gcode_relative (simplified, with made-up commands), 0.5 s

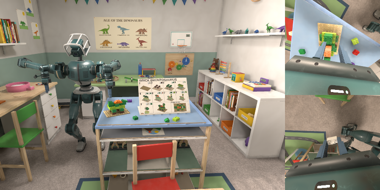R 327 -249 131, 0 -1 -100, -97 -22 0, 30. L 604 350 160, 1 0 -100, -97 -22 -1, 41. Base. Camera 1921 496 584, -95 8 -31, 9 100 0

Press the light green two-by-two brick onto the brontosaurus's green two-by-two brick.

T1 G91 G1 X0.0 Y0.0 Z0.0 A0.0 B0.0 C0.0 S0.3
T2 G91 G1 X-109.0 Y-18.4 Z-14.2 A0.0 B0.4 C-27.2 S54.4
